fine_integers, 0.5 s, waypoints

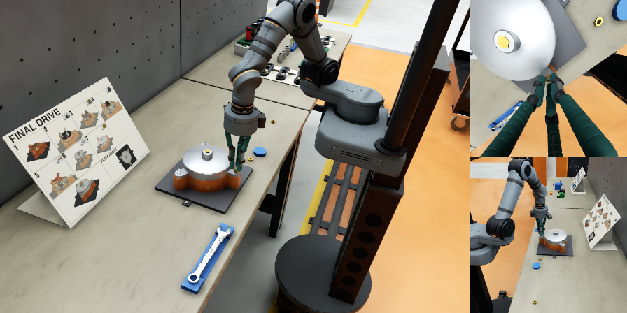R 365 299 101, 0 0 -100, 1 -100 0, 14. Base. Camera 63 1203 818, 26 -77 -58, -92 -37 8
36471,29920,10140,-31370,-210,43,1397,0,0,0

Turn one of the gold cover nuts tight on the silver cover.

36482,29907,9362,-29604,-10424,-60,1401,-2,68,1
